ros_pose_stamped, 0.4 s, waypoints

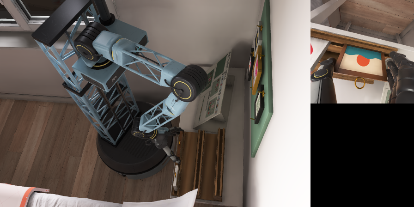R 492 -66 76, 55 27 -79, -55 83 -10, 151, tips 0 -89 177, 30 86 178, 0 86 178, -30 86 179. Camera 927 -529 1674, -37 34 -86, 82 55 -14
pose: {position: {x: 0.4918, y: -0.0660, z: 0.0764}, orientation: {x: -0.286, y: 0.901, z: 0.047, w: 0.321}}
gripper: {position: 0.1509}
thumb: {thumb_x: 0.0000, thumb_y: -0.0886, thumb_z: 0.1766}
index: {index_x: 0.0303, index_y: 0.0861, index_z: 0.1785}
middle: {middle_x: 0.0000, middle_y: 0.0856, middle_z: 0.1784}
ring: {ring_x: -0.0303, ring_y: 0.0860, ring_z: 0.1785}

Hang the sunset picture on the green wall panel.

pose: {position: {x: 0.4923, y: -0.0655, z: 0.0759}, orientation: {x: -0.287, y: 0.901, z: 0.047, w: 0.321}}
gripper: {position: 0.1337}
thumb: {thumb_x: 0.0000, thumb_y: -0.0884, thumb_z: 0.1761}
index: {index_x: 0.0303, index_y: 0.0694, index_z: 0.1786}
middle: {middle_x: 0.0000, middle_y: 0.0687, middle_z: 0.1784}
ring: {ring_x: -0.0303, ring_y: 0.0843, ring_z: 0.1783}
